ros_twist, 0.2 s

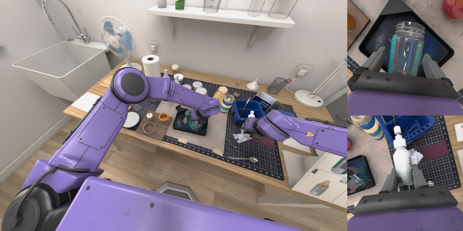R 458 -272 147, 50 -14 -86, -24 -97 2, 38. L 530 -21 38, 25 26 -93, 46 -88 -12, 94. Base. Head 12 53. Camera 123 14 609, 59 12 -80, 20 -98 0

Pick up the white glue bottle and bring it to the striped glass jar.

right_twist: {linear: {x: 0.006, y: -0.002, z: 0.006}, angular: {x: -0.04, y: -0.04, z: 0.32}}
right_gripper: {position: 0.026}
left_twist: {linear: {x: 0.001, y: 0.002, z: -0.004}, angular: {x: 0.00, y: -0.01, z: 0.00}}
left_gripper: {position: 0.074}
cmd_vel: {linear: {x: 0.000, y: 0.000}, angular: {z: 0.00}}
head: {pan: 0.00, tilt: 0.00}
